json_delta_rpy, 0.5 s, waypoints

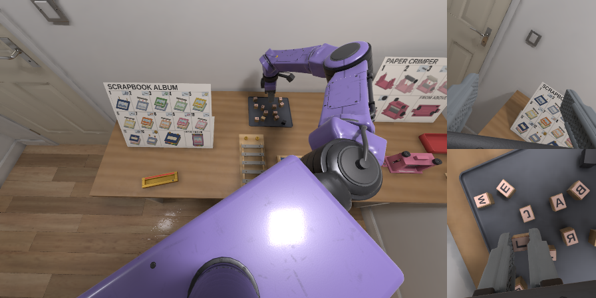R 481 -578 874, -18 -21 -96, -70 71 -3, 19. L 331 435 1260, 96 -27 -7, -23 -92 32, 94. Base. Head -33 64. Camera 102 -34 1528, 36 -24 -90, -54 -84 0

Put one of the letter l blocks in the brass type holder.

{"right": {"position": {"x": -56.5, "y": 113.5, "z": 13.3}, "rotation": {"roll": -1.2, "pitch": -12.7, "yaw": 35.5}, "grip": 0.17}, "left": {"position": {"x": -0.5, "y": 0.1, "z": 0.1}}, "base": {"forward": 0.3, "left": 0.0, "turn_left": 0.0}, "head": {"pan": 0.1, "tilt": 0.0}}
